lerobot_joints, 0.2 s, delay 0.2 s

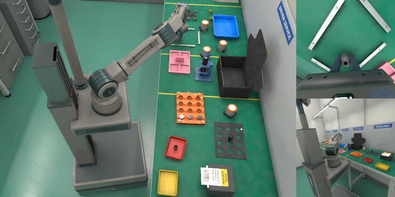R joints -25 70 50 56 -49 73 -146, 542 478 19, 0 0 -100, 54 -84 0, 29. Torso joints 444. Base. Camera 151 -828 1229, 9 57 -82, 99 -14 0
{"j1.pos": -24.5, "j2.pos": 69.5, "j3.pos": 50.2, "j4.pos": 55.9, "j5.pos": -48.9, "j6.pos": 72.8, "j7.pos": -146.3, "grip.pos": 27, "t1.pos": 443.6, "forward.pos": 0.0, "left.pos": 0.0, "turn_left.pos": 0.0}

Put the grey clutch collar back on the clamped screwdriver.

{"j1.pos": -23.4, "j2.pos": 65.5, "j3.pos": 51.3, "j4.pos": 56.1, "j5.pos": -46.9, "j6.pos": 76.3, "j7.pos": -147.2, "grip.pos": 0, "t1.pos": 443.6, "forward.pos": 0.0, "left.pos": 0.0, "turn_left.pos": 0.0}
